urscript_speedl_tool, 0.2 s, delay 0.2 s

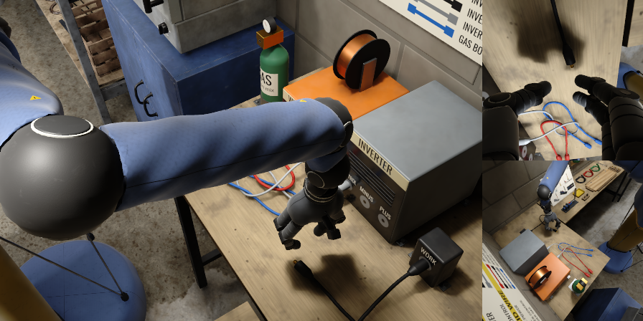R 89 900 574, -8 99 13, -96 -4 -29, 36, tips 0 -30 176, 15 29 178, -15 28 178. Base. Camera 1011, -4 75 66, 100 6 0

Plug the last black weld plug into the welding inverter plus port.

speedl(in_tool([0.036, 0.006, 0.086, -0.10, 0.02, -0.50]), a=5)
rq_move(195)
set_thumb([0.000, 0.000, 0.000])
set_index([0.000, 0.000, 0.000])
set_middle([0.000, 0.000, 0.000])
set_base([0.000, 0.000, 0.00])
